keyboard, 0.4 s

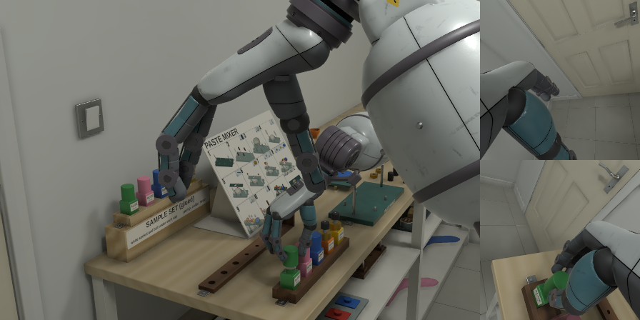R 97 618 1220, -1 100 -2, -97 -1 -24, 26, tips 22 34 153, 34 80 155, 8 80 154. L 1 215 593, 0 100 0, 100 0 -3, 119, tips 21 14 152, 30 -130 154, 6 -130 154. Base. Camera 733, -1 31 95, 100 3 0

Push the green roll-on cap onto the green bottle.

R> f1 x15 middle 0 1 0
